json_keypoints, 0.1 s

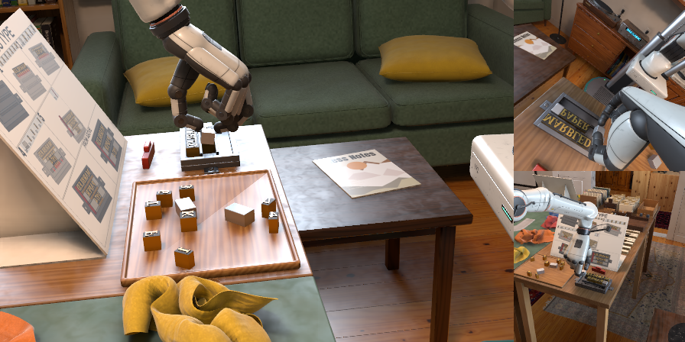R 625 -121 54, 19 1 -98, -97 -12 -19, 6, tips 25 47 154, 25 85 157, 9 64 89, -15 61 79, -31 60 73. Camera 503 997 474, 4 -91 -40, -100 -2 -5
{"arm": {"points": [602.1, -121.8, 171.7, 637.6, -119.0, 56.4, 612.0, -122.1, 51.4], "thumb": [24.6, 46.9, 154.5], "index": [25.2, 84.6, 156.7], "middle": [9.0, 64.2, 89.1], "ring": [-14.7, 61.1, 79.3], "little": [-31.4, 60.0, 72.5]}}

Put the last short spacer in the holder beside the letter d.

{"arm": {"points": [603.3, -125.6, 160.9, 635.6, -123.5, 45.0, 616.1, -125.7, 41.2], "thumb": [25.4, 54.3, 151.5], "index": [26.2, 78.2, 153.9], "middle": [9.0, 64.2, 89.0], "ring": [-15.1, 61.6, 78.9], "little": [-30.7, 59.9, 72.6]}}
